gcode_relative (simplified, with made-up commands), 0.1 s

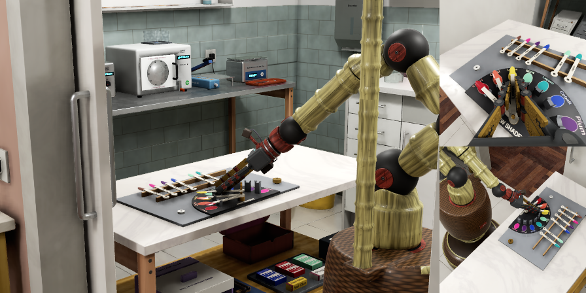R 501 202 54, 57 50 -65, 66 -75 0, 10. Camera -992 1401 648, 76 -61 -24, -63 -78 -1

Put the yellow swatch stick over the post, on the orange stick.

G91 G1 X0.1 Y0.2 Z-0.6 A0.0 B0.0 C0.0 S6.1
